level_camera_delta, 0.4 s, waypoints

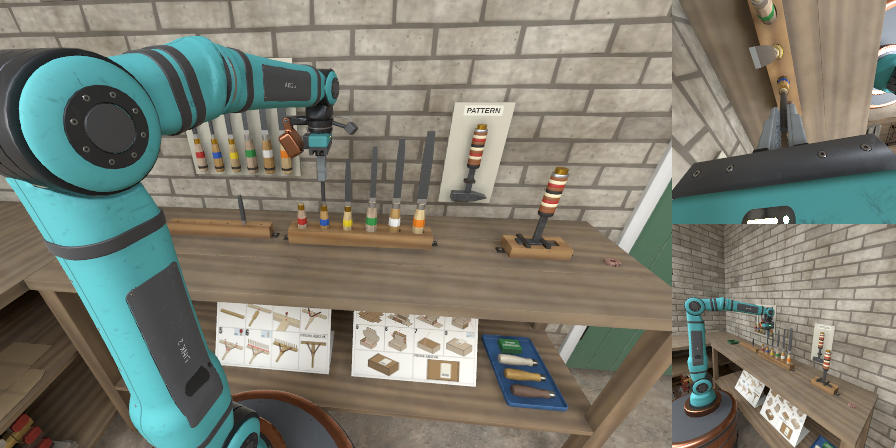R -42 294 795, 0 100 0, -10 0 -100, 10. Camera 507, -1 49 87, 100 1 0

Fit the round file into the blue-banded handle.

R500519500500502501490
